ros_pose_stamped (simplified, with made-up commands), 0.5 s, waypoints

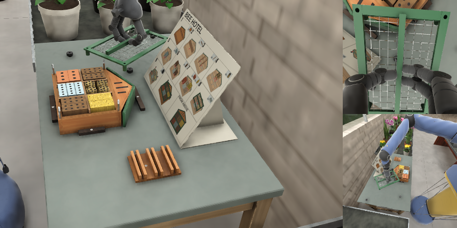R 757 -216 119, 0 1 -100, -47 88 1, 6, tips 0 -16 158, 15 12 160, -15 12 159. Base. Camera 281 -1409 754, 40 69 -60, 89 -45 7
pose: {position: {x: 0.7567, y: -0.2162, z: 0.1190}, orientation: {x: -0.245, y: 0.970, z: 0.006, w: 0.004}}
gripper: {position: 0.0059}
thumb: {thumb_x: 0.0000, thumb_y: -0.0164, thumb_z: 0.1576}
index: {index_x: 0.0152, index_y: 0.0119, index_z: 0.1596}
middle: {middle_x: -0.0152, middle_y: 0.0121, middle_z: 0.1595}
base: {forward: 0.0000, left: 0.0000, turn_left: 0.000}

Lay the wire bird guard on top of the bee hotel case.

pose: {position: {x: 0.6229, y: -0.3173, z: 0.1347}, orientation: {x: -0.515, y: 0.857, z: 0.010, w: -0.001}}
gripper: {position: 0.0000}
thumb: {thumb_x: 0.0000, thumb_y: -0.0025, thumb_z: 0.1494}
index: {index_x: 0.0152, index_y: -0.0004, index_z: 0.1531}
middle: {middle_x: -0.0152, middle_y: -0.0002, middle_z: 0.1530}
base: {forward: 0.0000, left: -0.0001, turn_left: -0.001}
